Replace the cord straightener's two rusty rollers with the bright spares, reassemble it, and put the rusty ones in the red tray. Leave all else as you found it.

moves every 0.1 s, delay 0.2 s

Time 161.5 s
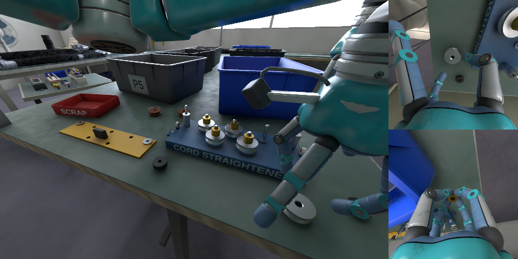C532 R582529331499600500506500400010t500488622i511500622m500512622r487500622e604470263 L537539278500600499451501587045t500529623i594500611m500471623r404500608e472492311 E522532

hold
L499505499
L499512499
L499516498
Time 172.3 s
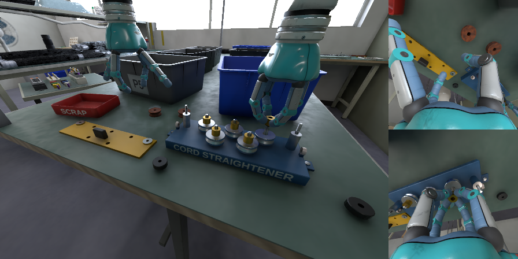C532 R538534312500600500506500400010t500488622i511500622m500512623r487500622e595471268 L463526341500600499537501593043t500528623i596500609m500472623r404500609e395473315 E522532

R500504499
R500505499
R499506500
R499507500
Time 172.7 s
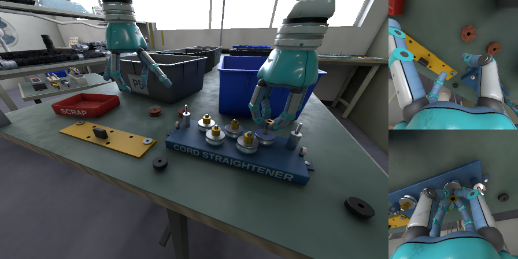C532 R538536311500600500506500400010t500488622i511500622m500512623r487500622e595473268 L463526341500600499537501593043t500528623i596500609m500472623r404500609e395473315 E522532

R500507499
R500504499
hold
hold
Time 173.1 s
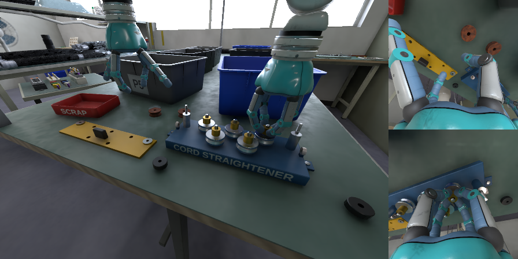C532 R538540311500600500506500400010t500488622i511500622m500512623r487500622e594475268 L463526341500600499537501593043t500528623i596500609m500472623r404500609e395473315 E522532

Lt500502501i499500501m500498501r501500501
Lt500513504i494500505m500487503r506500505
Lt500526504i485500510m500471503r515500510
Lt500537500i480500513m500462500r520500513
Lt500529497i482500510m500467497r518500510
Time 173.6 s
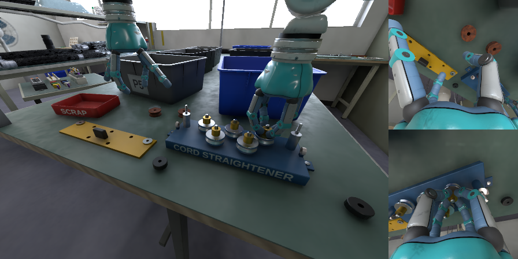C532 R538540311500600500506500400010t500488622i511500622m500512622r487500622e594475268 L463526341500600499537501593057t500536626i593500611m500465625r407500611e395473315 E522532

Lt500520496
hold
Lt500504499
hold
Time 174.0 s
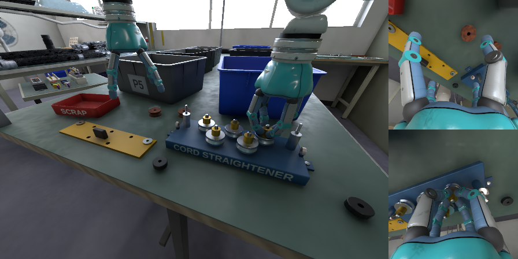C532 R538540311500600500506500400010t500488622i511500622m500512622r487500622e594475268 L463526341500600499537501593126t500571624i574500623m500429624r426500623e395473315 E522532

Rt500511494i484500491m500483491r514500493 L496499496t500489500i491500500m500508500r509500500
Rt500499500i499500500m500499500r501500500 L491499490t500488500i488500500m500512500r512500500
Rt500499500i501500500m500501500r499500500 L485499483t500489499i489500499r511500499
R500499499t500498500i502500500m500503500r498500500 L479500477t500493499i490500499m500509499r510500499
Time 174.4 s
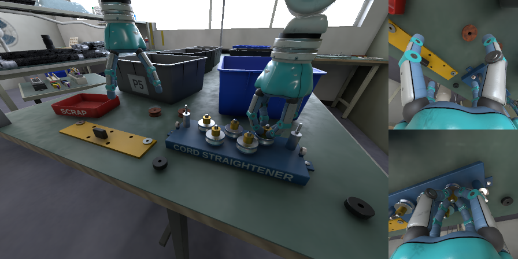C532 R538540311500600500506500400011t500488622i511500622m500512623r487500622e594475268 L462526340500600499537501593121t500567624i568500624m500432624r432500624e394473315 E522532

R500498499t500497499i503500499m500503499r497500499 L474503472t500494500i489500500m500510500r511500500
R500496499t500492500i510500500m500509500r492500500 L471507469t500495500i488500500m500511499r512500500
R499490500t500490500i512500500m500510500r489500500 L473512471t500495500i488500500m500511500r512500500
R499483500t500492501r493500501 L477517475t500494500i488500500m500511500r512500500
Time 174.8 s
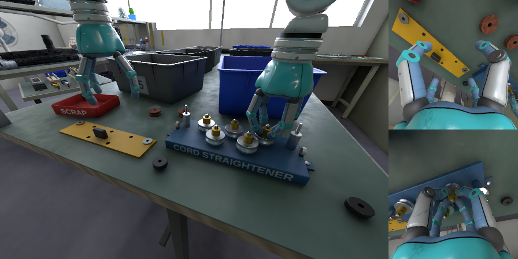C532 R538540311500600500506500400018t500484622i514500622m500515623r484500622e595475268 L452527330500600499537501593098t500556623i554500623m500445624r446500623e385470309 E522532

R503474496r496500501 L485519483t500493500i488500500m500512500r512500500
R509467489 L492518491t500492500i488500500m500512500r512500500
R516467479e524479487 L497512496t500491500i488500500m500512500r512500500
R524476468e533482480 Lt500491500i488500500m500512500r512500500
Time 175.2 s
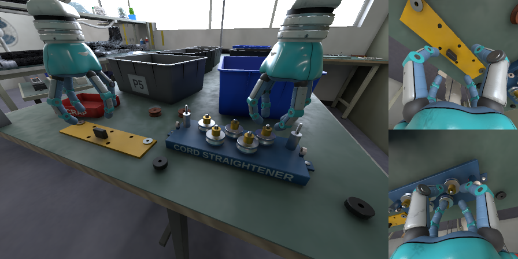C532 R539531310500600500506500400036t500475623i525500623m500524623r475500623e596471267 L444535321500600499537501593077t500549623i540500623m500458623r460500623e376468300 E522532

R530484462 Lt500488500i495500500m500505500r505500500
R532492459 Lt500488500i495500500m500505500r505500500
R532495459 Lt500488500m500504500
R532498459 L499499500t500496498i490500497m500510497r510500497
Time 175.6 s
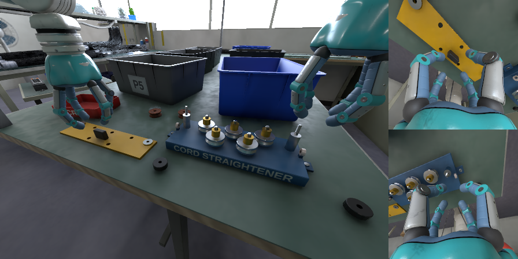C532 R549523297500600500506500400036t500475623i526500623m500525623r475500623e608465260 L444538320500600499537501593054t500536623i529500623m500469623r471500623e376470300 E522532

R531498461 Lt500497500i499500500m500503500r501500500
R529499464 Lt500494499i492500498m500508498r508500498
R524499470 Lt500486495i484500493m500516493r516500493
R517499478 Lt500499500i499500500m500501500r501500500
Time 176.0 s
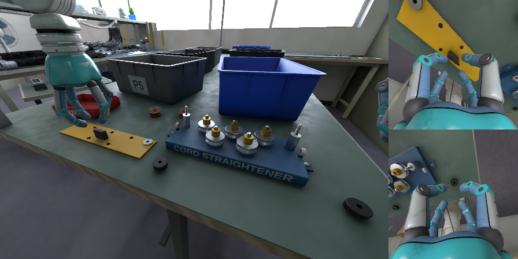C532 R563523280499600500506500400036t500475623i526500623m500525623r475500623e624463245 L444538321500600499537501593040t500529623i524500622m500475622r476500622e375470300 E522532

R510499487 Lt500504502i508500503m500493503r492500503
R504499494 Li512500504m500489504r488500504
Lm500493502
hold
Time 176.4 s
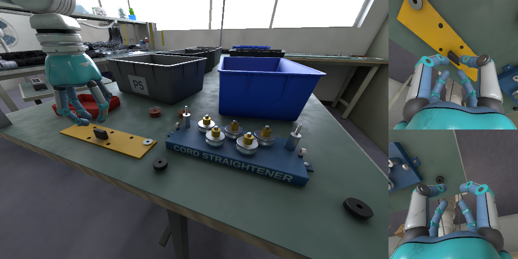C532 R570523272499600500506500400036t500475623i526500623m500525623r475500623e631463234 L443538321500600499537501593034t500525623i522500622m500478622r478500622e376470300 E522532

hold
L500505499
L500511498
L500515498
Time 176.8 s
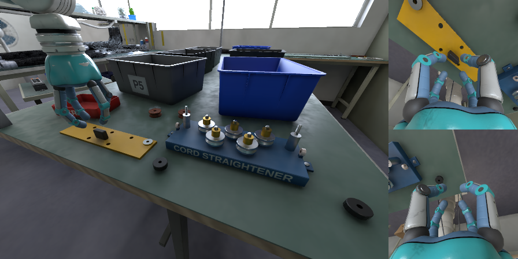C532 R570523272499600500506500400036t500475623i526500623m500525623r475500623e631462234 L444538321500600499537501593039t500527623i526500623m500474623r474500623e376470300 E522532

L500516499
L500514499
L500510500
L500505500
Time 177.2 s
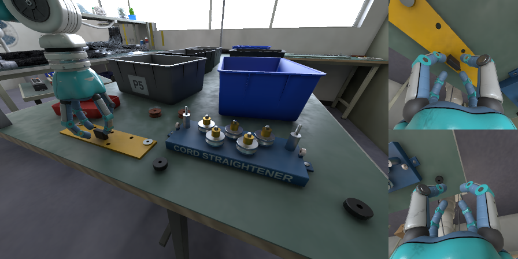C532 R570523272500600500506500400036t500475623i526500623m500525623r475500623e631462234 L444545320500600499537501593040t500527623i526500623m500473623r474500623e376473301 E522532

L500501499
hold
hold
Lt500495500i496500500m500504500r504500500
Lt500494500m500505500
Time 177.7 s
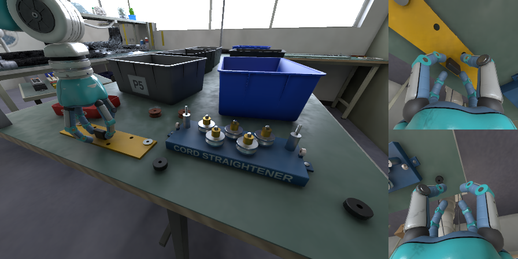C532 R570523272500600500506500400036t500475623i526500623m500525623r475500623e631462234 L444547320500600499537501593040t500527623i526500623m500473623r474500623e376475301 E522532

Lt500494500i495500500m500505500r505500500
Lt500494500i495500500m500505500r505500500
Lt500494500i495500500m500505500r505500500
Lt500494500i499500500m500505500r499500500
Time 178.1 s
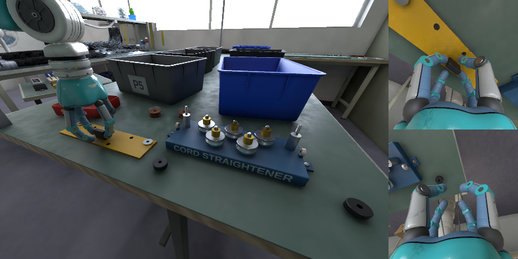C532 R570523272500600500506500400036t500475623i526500623m500525623r475500623e631462234 L444547320500600499537501593029t500521623i522500623m500478623r478500623e376475301 E522532

Lt500494500i501500500m500505500r499500500
Lt500494500m500506500
Lt500494500m500506500
Lt500499500m500506500
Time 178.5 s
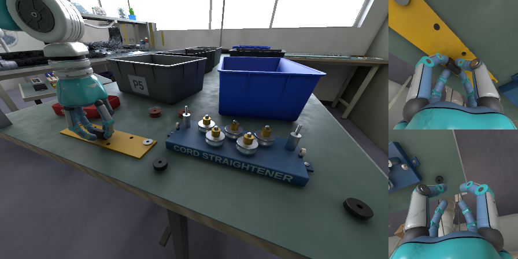C532 R570523272500600500506500400036t500475623i526500623m500525623r475500623e631462234 L444547320500600499537501593016t500513624i522500624m500483623r477500624e376475301 E522532

Lt500500499m500506500
Li499500500m500506500
Lt500490495i488500495m500512493r512500495
Lt500475483i467500479m500531474r533500479
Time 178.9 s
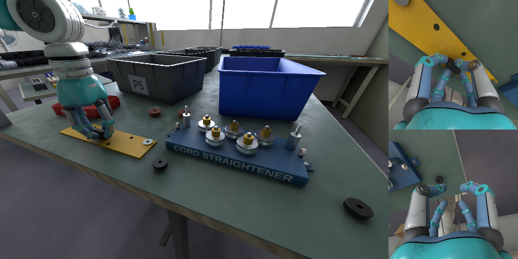C532 R570523272500600500506500400036t500475623i526500623m500525623r475500623e631462234 L444547320500600499537501593010t500512624i522500624m500489624r477500624e376475301 E522532

Lt500465469i456500460m500541452r544500460
Lt500464465i455500454m500542446r545500454
hold
Li456500455
Lt500465466m500541447r544500455
